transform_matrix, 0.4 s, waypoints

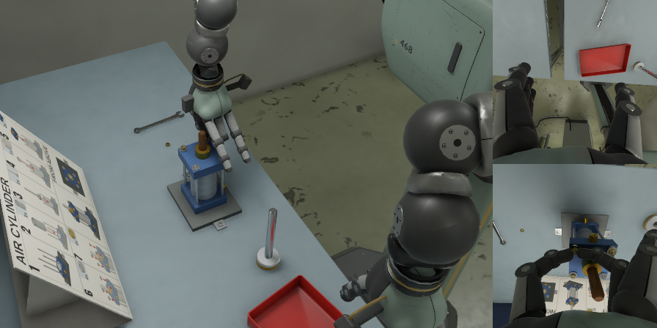R 489 -194 157, -1 1 -100, -13 99 1, 4, tips 0 -12 130, 23 101 130, 0 10 132, -23 102 129. L 536 401 341, 0 0 -100, 0 -100 0, 126, tips 0 76 145, 23 -74 147, 0 -74 147, -23 -74 147. Base. Camera 866 606 996, -35 -60 -72, -88 47 4
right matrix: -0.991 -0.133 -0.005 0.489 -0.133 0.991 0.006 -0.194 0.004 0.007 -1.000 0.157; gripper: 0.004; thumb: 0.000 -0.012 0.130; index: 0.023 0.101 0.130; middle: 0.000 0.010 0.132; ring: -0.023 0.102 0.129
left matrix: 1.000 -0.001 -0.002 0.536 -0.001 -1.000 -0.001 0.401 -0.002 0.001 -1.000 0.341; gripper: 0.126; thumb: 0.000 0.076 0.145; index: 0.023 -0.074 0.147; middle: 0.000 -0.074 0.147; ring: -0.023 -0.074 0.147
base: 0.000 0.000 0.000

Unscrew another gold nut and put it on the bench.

right matrix: -0.950 -0.312 -0.008 0.489 -0.312 0.950 0.004 -0.194 0.006 0.007 -1.000 0.155; gripper: 0.000; thumb: 0.000 -0.007 0.127; index: 0.023 0.097 0.133; middle: 0.000 0.003 0.128; ring: -0.023 0.096 0.134
left matrix: 1.000 -0.001 -0.002 0.536 -0.001 -1.000 -0.002 0.401 -0.002 0.002 -1.000 0.340
